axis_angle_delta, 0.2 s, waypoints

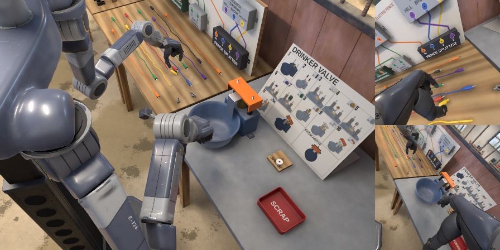R 362 -62 233, 0 0 -100, 71 70 0, 96, tips 15 -12 123, 24 105 124, 6 106 125, -10 40 66, -22 39 60. L 425 498 83, 9 -11 -99, -87 -49 -2, 31, tips 15 -15 124, 15 -78 126, 6 -43 74, -10 -40 66, -21 -39 60. Base. Camera 225 -578 978, 15 61 -78, 97 -24 -1

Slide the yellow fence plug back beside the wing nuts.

right position: 0.0 0.1 0.0; rotation: -0.24 0.67 -0.70 0.3; thumb: 0.0 0.0 0.0; index: -0.1 0.0 0.0; ring: 0.0 0.0 -0.1; little: 0.1 0.0 0.0
left position: -1.1 0.5 -0.6; rotation: -0.21 0.43 0.88 3.4; gripper: 3.1; thumb: 0.0 0.0 0.0; index: 0.0 0.0 0.0; middle: 0.0 0.0 -0.1; ring: 0.0 0.1 -0.1; little: 0.0 -0.1 -0.1
base: 0.0 0.0 0.0
